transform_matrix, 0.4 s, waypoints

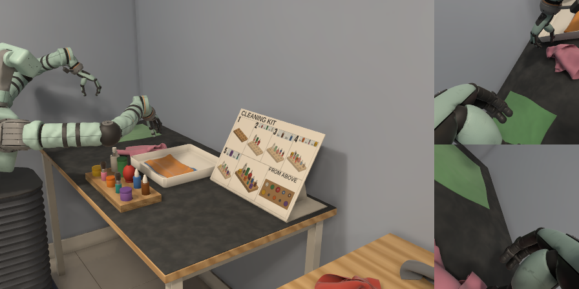R 726 -113 889, 21 -1 -98, 75 64 16, 34, tips 13 16 104, 18 62 105, 3 63 105. L 541 181 1042, -1 0 -100, -94 34 1, 40, tips 13 -13 104, 17 -65 105, 4 -66 105. Base. Camera -134 -1801 1461, 55 77 -32, 82 -58 0
right matrix: -0.628 0.749 0.211 0.726 0.766 0.643 -0.006 -0.113 -0.140 0.158 -0.978 0.889; gripper: 0.034; thumb: 0.013 0.016 0.104; index: 0.018 0.062 0.105; middle: 0.003 0.063 0.105
left matrix: -0.345 -0.939 -0.005 0.541 -0.939 0.345 0.001 0.181 0.001 0.005 -1.000 1.042; gripper: 0.040; thumb: 0.013 -0.013 0.104; index: 0.017 -0.065 0.105; middle: 0.004 -0.066 0.105
base: 0.000 0.000 0.000

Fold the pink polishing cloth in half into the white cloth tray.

right matrix: -0.475 0.870 0.132 0.696 0.877 0.480 -0.006 -0.121 -0.069 0.113 -0.991 0.916; index: 0.018 0.062 0.106
left matrix: -0.345 -0.939 -0.005 0.540 -0.939 0.345 0.001 0.178 0.001 0.005 -1.000 1.040; middle: 0.004 -0.065 0.105
